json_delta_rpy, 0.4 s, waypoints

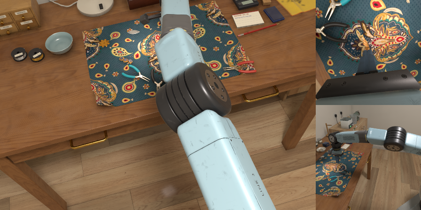R 808 -666 53, 11 3 -99, 74 -67 6, 0. Camera 383 13 873, 34 -45 -83, -86 -50 -8

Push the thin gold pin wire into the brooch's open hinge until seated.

{"arm": {"position": {"x": 7.3, "y": 8.1, "z": 3.4}, "rotation": {"roll": -10.3, "pitch": 9.9, "yaw": -0.9}, "grip": 0.02}}
